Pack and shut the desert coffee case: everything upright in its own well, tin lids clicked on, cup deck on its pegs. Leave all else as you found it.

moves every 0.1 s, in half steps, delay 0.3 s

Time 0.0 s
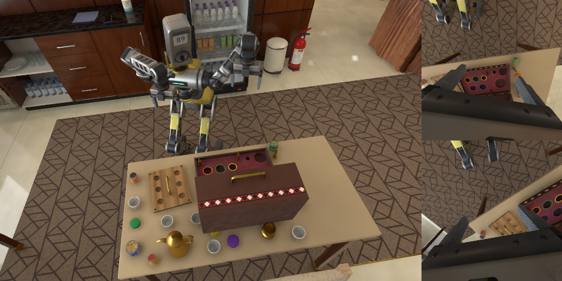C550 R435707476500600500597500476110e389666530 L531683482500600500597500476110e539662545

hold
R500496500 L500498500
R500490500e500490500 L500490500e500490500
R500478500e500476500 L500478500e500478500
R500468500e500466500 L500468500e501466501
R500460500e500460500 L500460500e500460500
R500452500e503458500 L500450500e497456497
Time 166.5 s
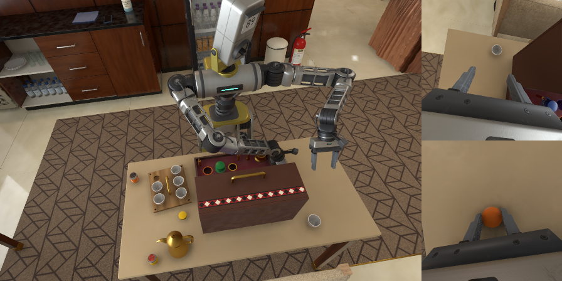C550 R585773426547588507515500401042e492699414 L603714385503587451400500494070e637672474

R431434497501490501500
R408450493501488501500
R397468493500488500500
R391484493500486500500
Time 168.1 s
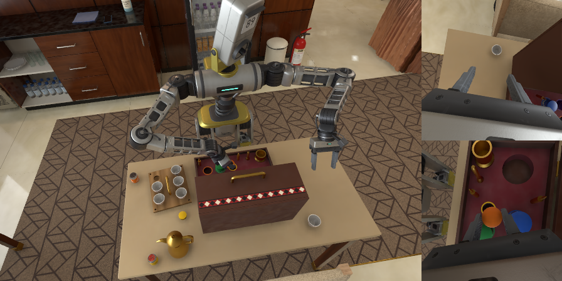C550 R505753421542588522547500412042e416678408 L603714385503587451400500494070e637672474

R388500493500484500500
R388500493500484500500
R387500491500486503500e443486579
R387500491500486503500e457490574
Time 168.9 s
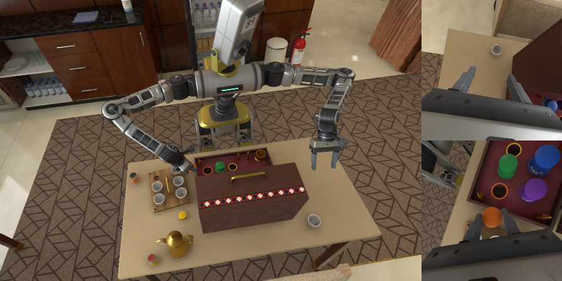C550 R458752417536588530564500423042e386673441 L603714385503587451400500494070e637672474

R387500491501486501500
R387500491500486500500
R387500491499486501500
R384500491500486503500
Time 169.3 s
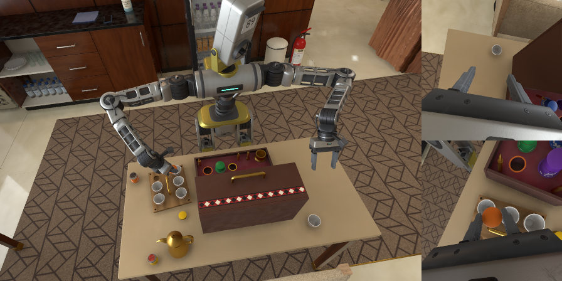C550 R434752416533588534572500430042e382673453 L603714385503587451400500494070e637672474

R384500491501486501500
R388500493501486501500
R393500492500486503500
R403500493500486503500
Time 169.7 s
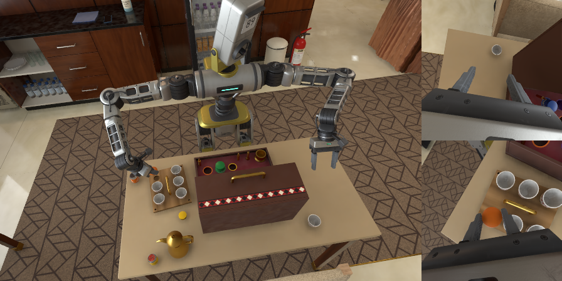C550 R409752414530588537579499438042e381673458 L603714385503587451400500494070e637672474

R418500492500488503500
R439500494500492503500
R460500496
R477500499500498500500
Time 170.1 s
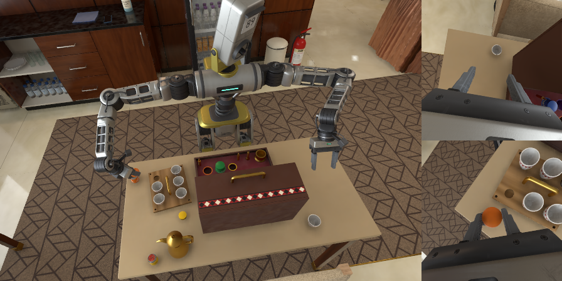C550 R389752412526588539584500446042e381673456 L603714385503587451400500494070e637672474

R490500498500498500500
hold
hold
R500500500
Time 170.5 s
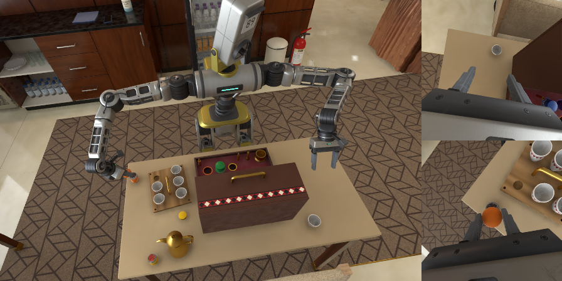C550 R383752412525588540585500448042e382673455 L603714385503587451400500494070e637672474

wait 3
R503508506
R507520513
R511532520
R514538523
R511538517
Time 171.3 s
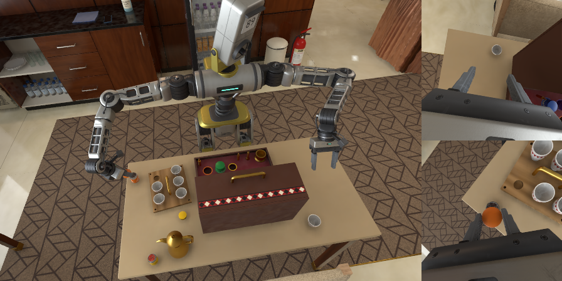C550 R383753413524588540585500448042e381673455 L603714385503587451400500494070e637672474

R505534509
R501528501
R500524500
R500520500
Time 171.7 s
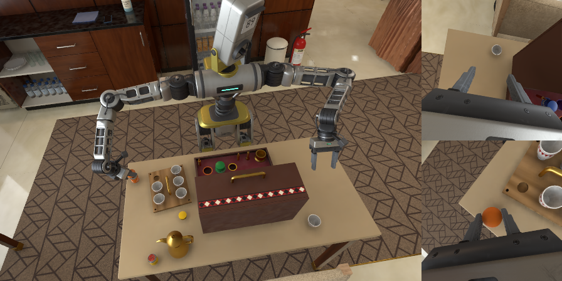C550 R386761417524588540585500448042e382674455 L603714385503587451400500494070e637672474

R500518500
hold
hold
R500506500
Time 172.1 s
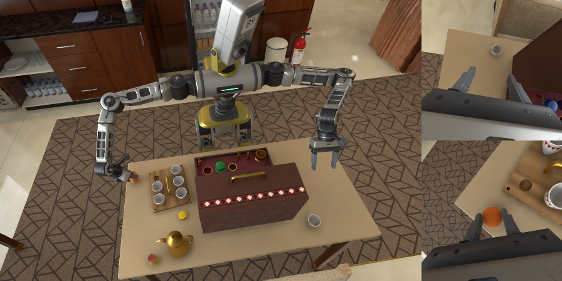C550 R386765417525588540585500448042e382675452 L603714385503587451400500494070e637672474

R499498501
hold
R500498500
hold
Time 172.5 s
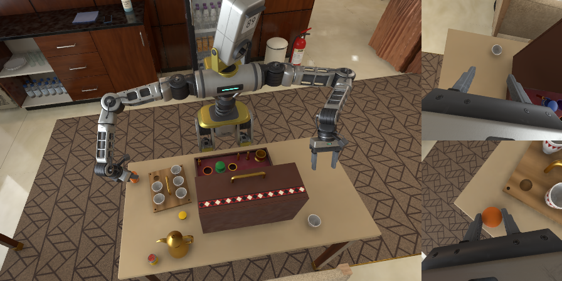C550 R386765417525588540585500448042e382675452 L603714385503587451400500494070e637672474

hold
R501486499
R508470500
R531458501500496500500
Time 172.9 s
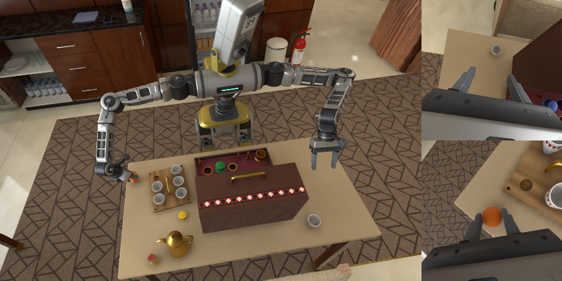C550 R386765417524588540585500448042e382675453 L603714385503587451400500494070e637672474

R557452501500494500500
R581454503501492499500
R595458504501492499500
R600462501501490499500
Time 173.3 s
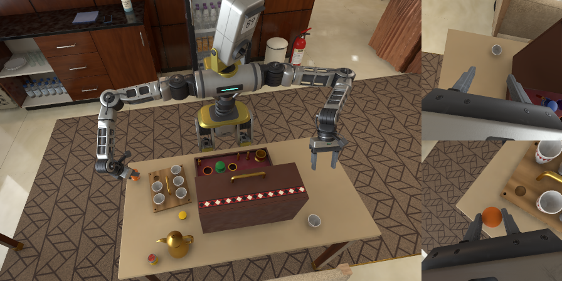C550 R392757417523589540587500450042e381673458 L603714385503587451400500494070e637672474

R602466503500490500500
R605472503500492500500
R606476504501494499500
R606480504501496499500
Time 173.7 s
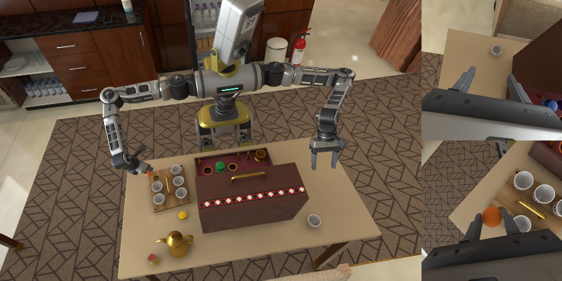C550 R413748417520589542590500456042e381673458 L603714385503587451400500494070e637672474

R606484504e514496448 Le501500499
R606490507e517496440
R609496507500502497500e524498433 Le501496499
R609502507500506497500e532500429
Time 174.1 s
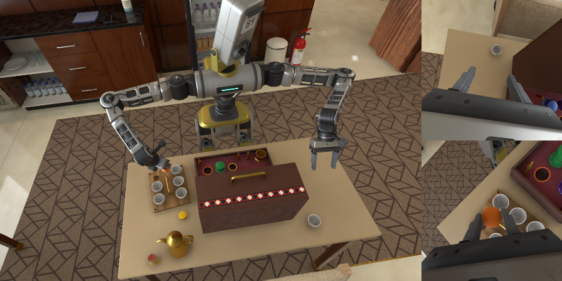C550 R436744419518588543591501459042e383673448 L603714385503587451400500494070e637672474

R607504508499508499500
R604510508500510500500
R599514508500512500500
R583514506500512497500
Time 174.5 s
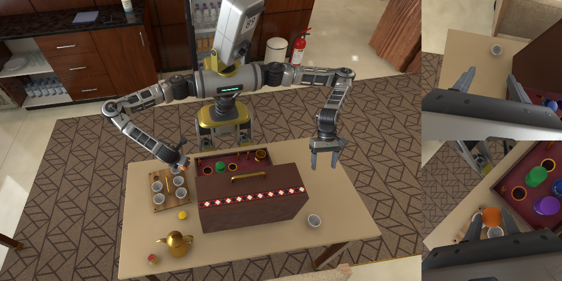C550 R460744421520588542590500457042e390673433 L603714385503587451400500494070e637672474

R568510505500510497500
R547508503499508499500
R530506502
R513504502
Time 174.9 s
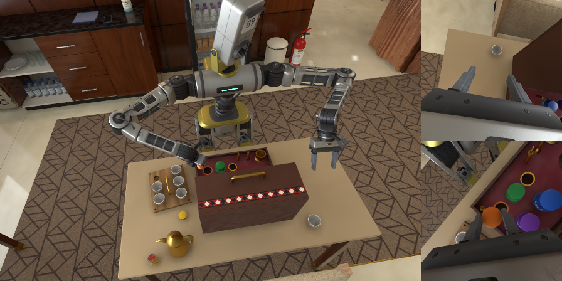C550 R478746422523588541586500450042e400675421 L603714385503587451400500494070e637671474

R504502499
hold
hold
R500498500
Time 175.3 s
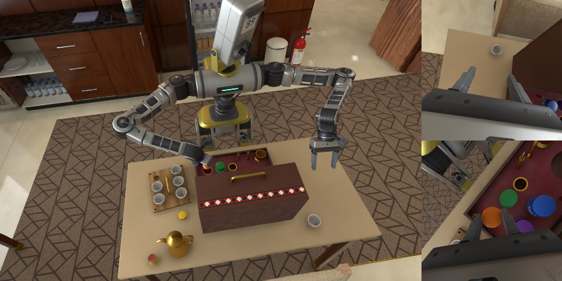C550 R482747423524588540585500448042e402676418 L603714385503587451400500494070e637671474

hold
hold
R500500500
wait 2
R500510500
R500522500
R500532500
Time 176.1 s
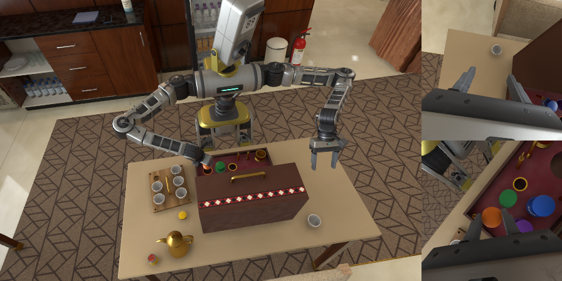C550 R482747423524588540586500448042e402676418 L603714385503587451400500494070e637671474

R500538503
R500534500e510510493
R500528500e506504494
R500524500
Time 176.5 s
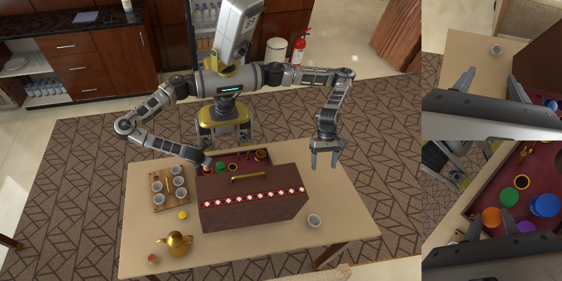C550 R482754423524588540586500448042e403679417 L603714385503587451400500494070e637671474

R500522500
R500520500
R500516500
R500508500
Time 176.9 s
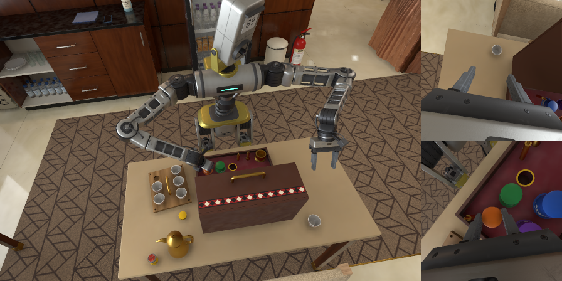C550 R482759423524588540586500448042e405681416 L603714385503587451400500494070e637671474

hold
hold
R500500500500502500513
hold
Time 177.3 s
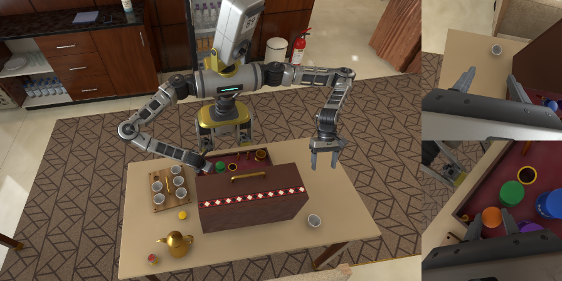C550 R482762423524588540586500448042e405682416 L603714385503587451400500494070e637671474

R500500500500500500500
hold
R500498500
R500486500
R497472497
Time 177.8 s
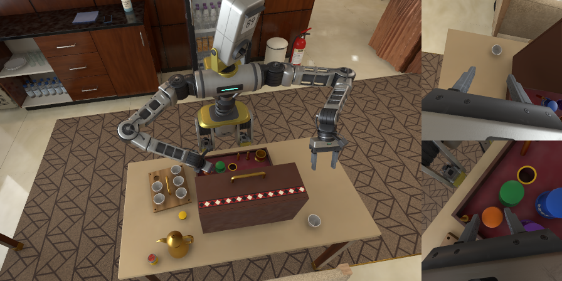C550 R482762423525588540585500448055e405682416 L603714385503587451400500494070e637671474

R486454480497502503500
R473442457494504506500
R459446434491506505500
R450454418490508507500
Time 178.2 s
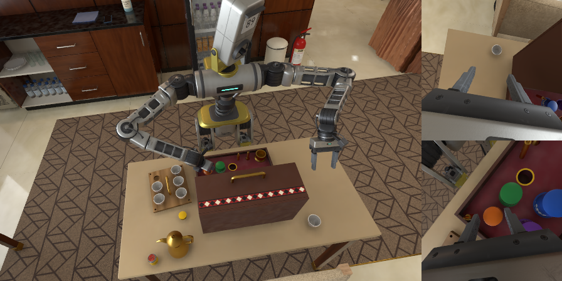C550 R481756421524589539585500447055e403679417 L603714385503587451400500494070e637671474

R446460411488510508500
R443462411487512510500
R440462414486514511500e490474512 Le500502500
R437460416487518512500
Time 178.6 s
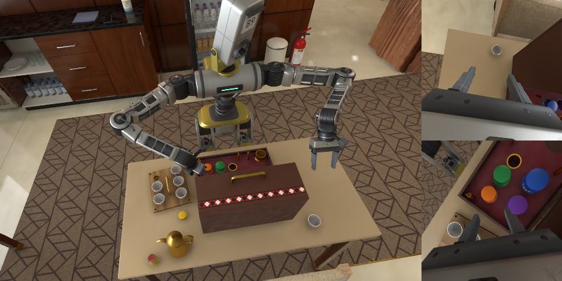C550 R471745404522593530582500442055e399673422 L603714385503587451400500494070e637671474

R434456425487524512500
R430454432487526512500
R435458432487526515500
R447464424487520515500
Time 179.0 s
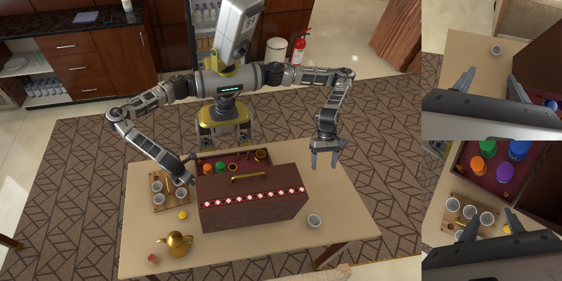C550 R457736387517597519573500432055e396668425 L603714385503587451400500494070e637671474

R467476407490506512500
R483488395491492511500e552488442
R497500390493480510500e568492432
R507504388491474508500e578500431
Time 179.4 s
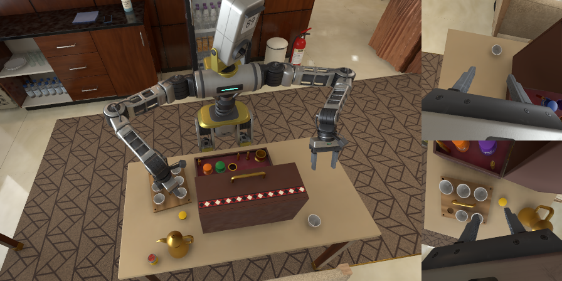C550 R446728370510599508563500422055e398666423 L603714385503587451400500494070e637671474

R513508394493472507500e585508436
R514510398491472505500e592508440
R514510413493474504500e590514450
R513506430493478504500
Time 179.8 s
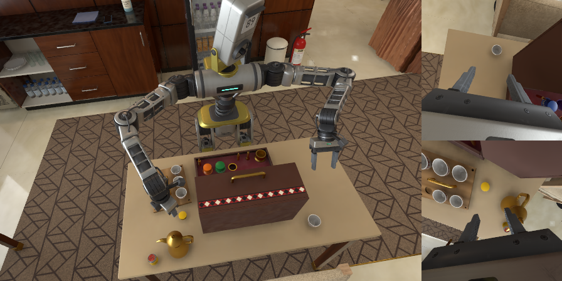C550 R447728346503600504575500434055e414665409 L603714385503587451400500494070e637671474

R510506452494486503500
R506506469497492503500
R505504485499496501500
hold
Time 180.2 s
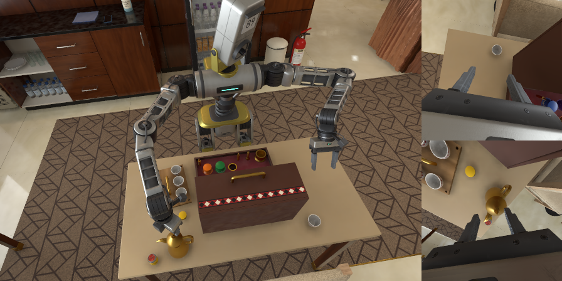C550 R449730331501600500584500446055e431668400 L603714385503587451400500494070e637672474

R499500499
hold
hold
R501500499500498500500
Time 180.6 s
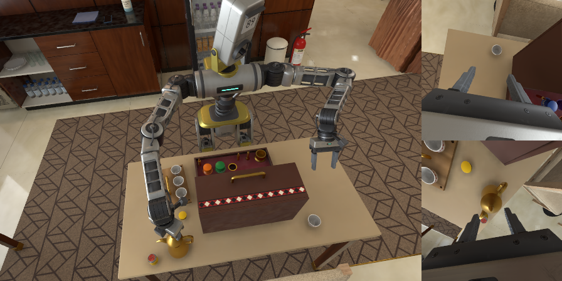C550 R449730329500600500585500447055e435669399 L603714385503587451400500494070e637672474

hold
hold
R501502501500500500528
hold
hold
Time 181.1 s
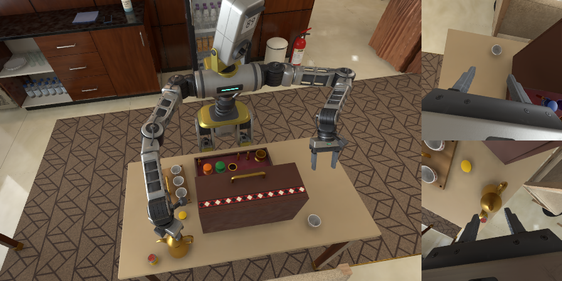C550 R449730329500600500585500448055e435669399 L603714385503587451400500494070e637672474

hold
hold
R499508501
R499522501
R497540500
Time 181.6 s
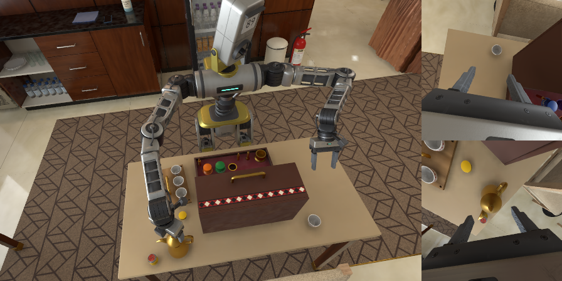C550 R450730329500600500585500448083e435669399 L603714385503587451400500494070e637672474

R499554499
R500560500
R501560501
R500552500
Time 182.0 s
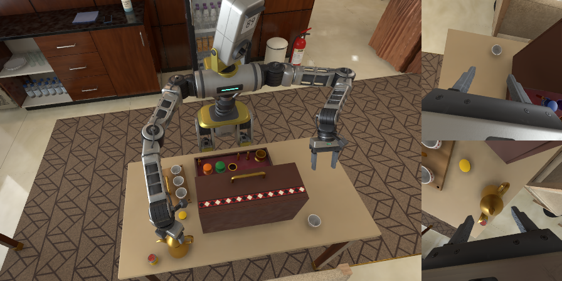C550 R449738329500600500585500448083e436673399 L603714385503587451400500494070e637672474

R500542500
R501530499
R500520500
R500510500
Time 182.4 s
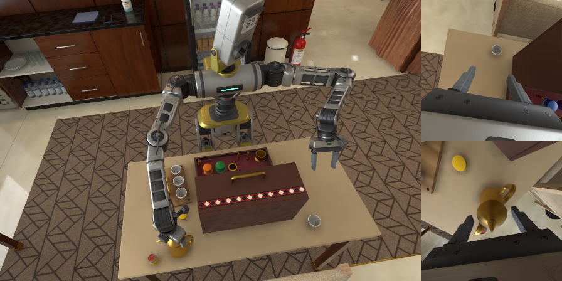C550 R449748329500600500585500448083e438678399 L603714385503587451400500494070e637672474

hold
hold
hold
hold
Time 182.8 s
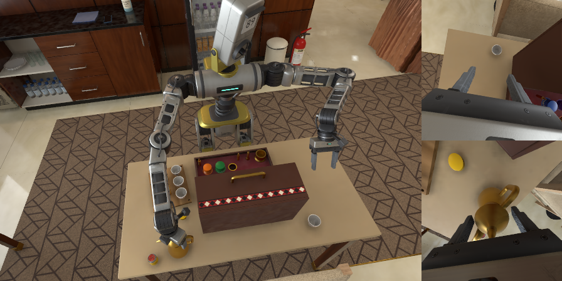C550 R449752329500600500585500448083e440681399 L603714385503587451400500494070e637672474

R500500500500500500460
R500500500500500500460
R500500500500500500460
R500500500500500500490
R500492500500500500490
R500480503500500500490
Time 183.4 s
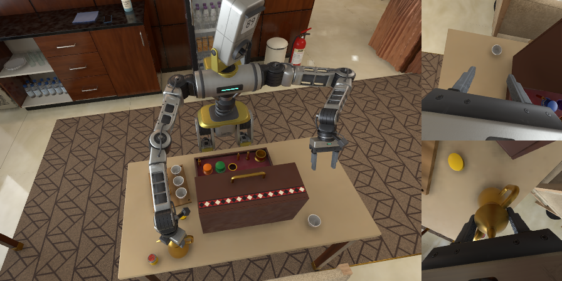C550 R449752329500600500585500448065e440681399 L603714385503587451400500494070e637672474

R501466513500496500500
R501458533500490500500
R500452550500486500500
R501454565500482500500
R504458579501476499500
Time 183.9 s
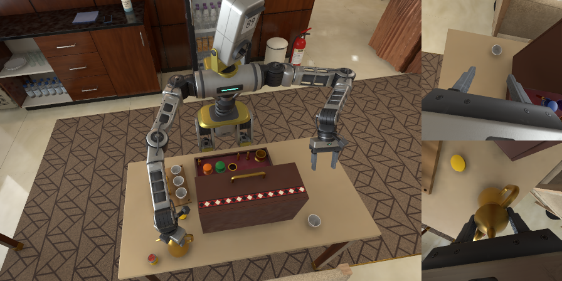C550 R449749330500600500586500449065e436679400 L603714385503587452400500494070e637672474

R503462585501474499500
R503464585501474499500
R503466585501474499500
R505466586501474499500e449476545
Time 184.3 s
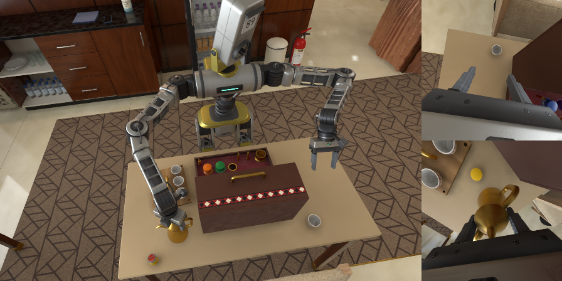C550 R450739346500600500593500464065e413669409 L603714385503587451400500494070e637672474

R508466586500474500500
R512468585501474501500
R519470584501472501500
R528472581501470499500
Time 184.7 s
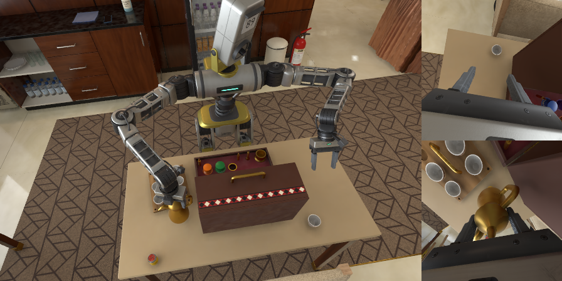C550 R450733362500600500598500480065e404665416 L603714385503587452400500494070e637672474

R539474576501468499500
R548476571500468500500
R559482562500470500500
R568486554501470499500
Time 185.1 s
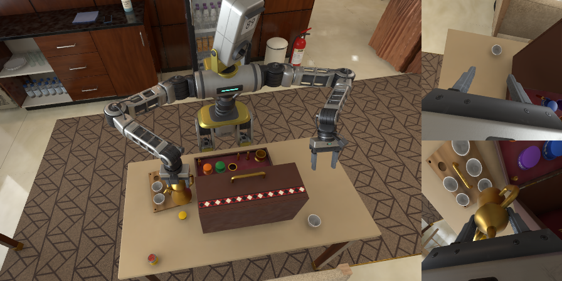C550 R455727382500600500600500503065e397663424 L603714385503587451400500494070e637672474

R577490546503470500500e544484456
R583496537501470501500e555480448
R587500528500472500500e566484445
R587502522500476500500e574490447
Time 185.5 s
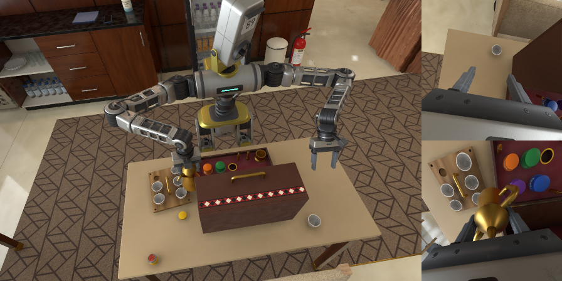C550 R468723395500600500596500526065e402661419 L603714385503587451400500494070e637672474

R589500518500476500500e576494450
R590502516500476497500e585494455
R589502515500476497500
R587502516500476500500
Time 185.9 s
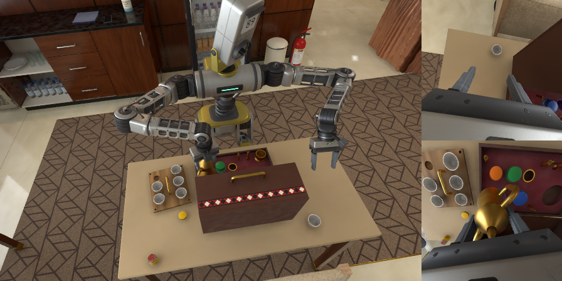C550 R487724401499600500589501545065e418659407 L603714385503587452400500494070e637672474

R589502515500476500500
R589504515500476500500
R589504515499476499500
R589502518499478499500
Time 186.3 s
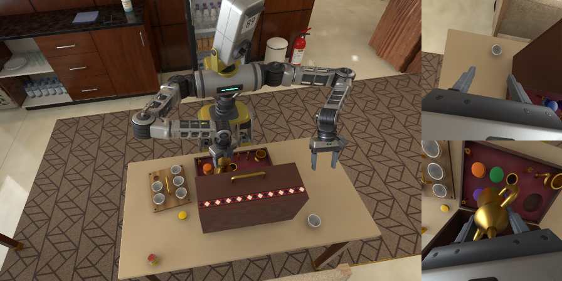C550 R506725405499600500580500561065e438659400 L603714385503587451400500494070e637671474

R587504516500478500500
R587508516500476500500e589504504
R586514515500476497500
R583520515499478499500
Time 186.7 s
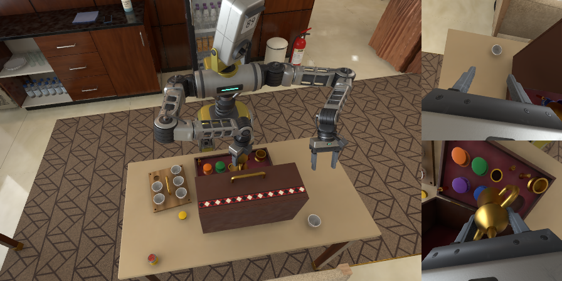C550 R525726408500600500568500573065e458661398 L603714385503587451400500494070e637671474

R569528512500482500500
R551532510500486500500
R528530504
R510522502
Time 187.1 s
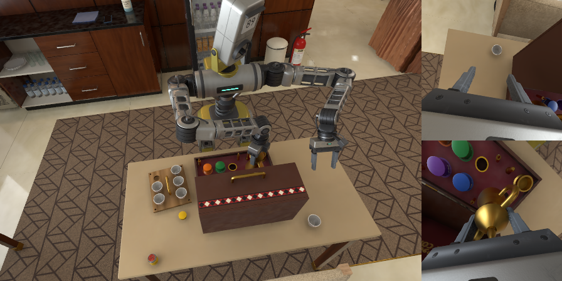C550 R542729411500600500556500583065e472663399 L603714385503587451400500494070e637672474

R501510499500498500500
R500502500
hold
hold
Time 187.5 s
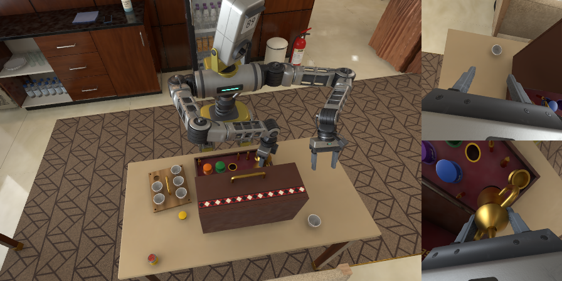C550 R549736412500600500551500586065e479667401 L603714385503587451400500494070e637672474

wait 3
R500512500
R500526500
R500532500
R500532500
